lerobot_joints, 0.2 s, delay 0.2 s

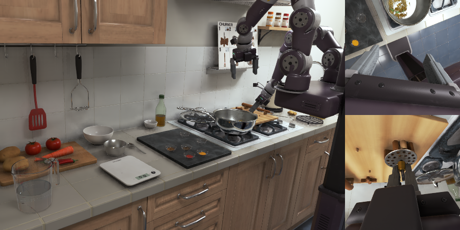R joints 16 50 37 82 123 24 20, 523 -246 108, 48 21 -85, -39 92 1, 14. L joints 10 -3 9 135 31 41 118, 317 159 393, 10 -32 -94, -49 -84 23, 94. Torso joints 975. Base. Camera -563 1348 603, 72 -63 -29, -64 -77 6
{"right_j1.pos": 16.3, "right_j2.pos": 50.0, "right_j3.pos": 36.7, "right_j4.pos": 81.6, "right_j5.pos": 123.4, "right_j6.pos": 23.8, "right_j7.pos": 19.7, "right_grip.pos": 15, "left_j1.pos": 9.9, "left_j2.pos": -2.8, "left_j3.pos": 8.5, "left_j4.pos": 135.5, "left_j5.pos": 30.5, "left_j6.pos": 40.5, "left_j7.pos": 117.6, "left_grip.pos": 100, "t1.pos": 974.5, "forward.pos": 0.0, "left.pos": 0.0, "turn_left.pos": 0.0}

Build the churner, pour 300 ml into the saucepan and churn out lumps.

{"right_j1.pos": 16.4, "right_j2.pos": 50.2, "right_j3.pos": 37.1, "right_j4.pos": 81.1, "right_j5.pos": 124.0, "right_j6.pos": 23.9, "right_j7.pos": 19.1, "right_grip.pos": 9, "left_j1.pos": 9.8, "left_j2.pos": -2.9, "left_j3.pos": 8.5, "left_j4.pos": 135.6, "left_j5.pos": 30.5, "left_j6.pos": 40.5, "left_j7.pos": 117.6, "left_grip.pos": 100, "t1.pos": 974.8, "forward.pos": 0.3, "left.pos": -0.1, "turn_left.pos": 0.0}
